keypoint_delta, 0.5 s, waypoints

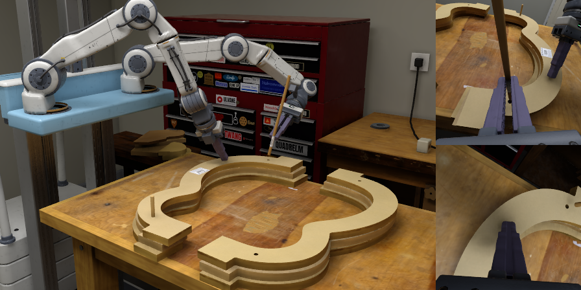R 19 516 1535, 37 85 37, 91 -26 -32, 0. L 186 448 1549, -50 47 -72, -86 -22 45, 7. Camera 1449, 0 30 96, 100 0 0

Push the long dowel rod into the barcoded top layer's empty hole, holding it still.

R500504500496501501504499499 L498509502507502497494499503
